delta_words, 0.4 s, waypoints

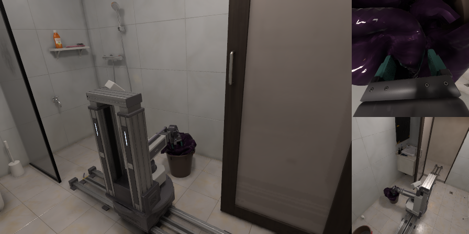R -38 928 1612, 14 98 11, -97 16 -20, 75. Base. Camera 1228, -2 37 93, 100 5 0

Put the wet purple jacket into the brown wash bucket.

R up 36 open 1 B500500500
